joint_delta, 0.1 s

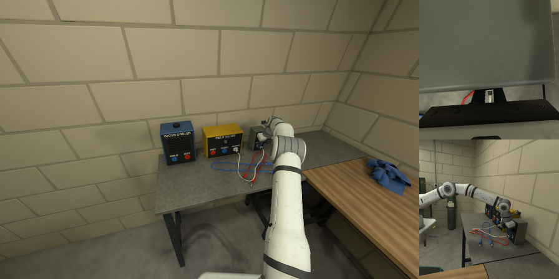R joints 16 57 49 11 59 -37, 822 -175 918, 31 9 -95, 28 -96 0, 14. Torso joints 436. Base. Camera 13 153 1488, 84 3 -54, 4 -100 0

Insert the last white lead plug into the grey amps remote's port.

R497509481487521511520 B500500500
